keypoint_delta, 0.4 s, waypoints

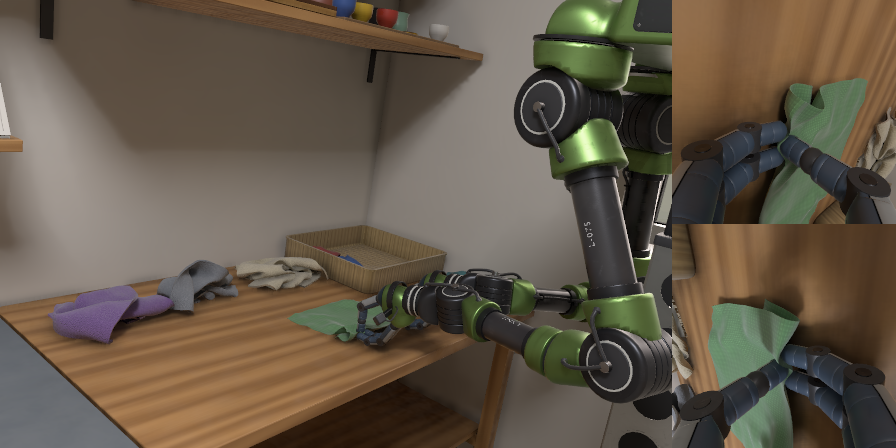R 226 510 1301, -48 76 44, 60 65 -47, 0, tips 0 -5 143, 12 7 145, -12 7 145. L 126 510 1191, -48 76 44, -64 -65 41, 0, tips 0 6 142, 12 -7 144, -12 -7 144. Base. Camera 533, 3 23 97, 99 -13 0

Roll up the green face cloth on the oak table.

R493490505507511495524521481t500490502i500508501m500508501 L493489508504512491524523477t500510503i500492502m500492502 B500500500
